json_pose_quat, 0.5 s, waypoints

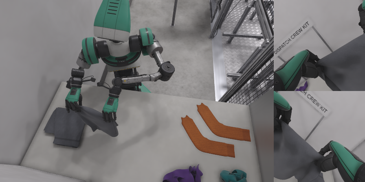R 484 -297 1112, 45 -13 -88, 85 -26 47, 2, tips 18 34 124, 22 52 126, 9 52 126, -12 47 122, -27 86 110. L 575 -122 1110, 42 -19 -89, -81 37 -47, 0, tips 21 -45 123, 23 -62 128, 2 -54 126, -13 -48 121, -28 -49 109. Base. Camera 905 61 1950, -50 1 -87, 16 98 -8
{"right": {"position": [0.484, -0.297, 1.112], "rotation": [0.191, 0.779, 0.579, 0.147], "gripper": 0.002, "thumb": [0.018, 0.034, 0.124], "index": [0.022, 0.052, 0.126], "middle": [0.009, 0.052, 0.126], "ring": [-0.012, 0.047, 0.122], "little": [-0.027, 0.086, 0.110]}, "left": {"position": [0.575, -0.122, 1.110], "rotation": [0.129, -0.525, 0.817, -0.202], "gripper": 0.000, "thumb": [0.021, -0.045, 0.123], "index": [0.023, -0.062, 0.128], "middle": [0.002, -0.054, 0.126], "ring": [-0.013, -0.048, 0.121], "little": [-0.028, -0.049, 0.109]}, "base": [0.000, 0.000, 0.000]}

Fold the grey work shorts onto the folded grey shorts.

{"right": {"position": [0.484, -0.298, 1.113], "rotation": [0.191, 0.779, 0.578, 0.147], "gripper": 0.000, "thumb": [0.020, 0.073, 0.104], "index": [0.018, 0.028, 0.114], "middle": [0.005, 0.039, 0.119]}, "left": {"position": [0.574, -0.123, 1.110], "thumb": [0.020, -0.076, 0.104], "index": [0.020, -0.032, 0.115], "middle": [0.005, -0.043, 0.120], "ring": [-0.013, -0.048, 0.122]}, "base": [0.004, 0.011, -0.207]}
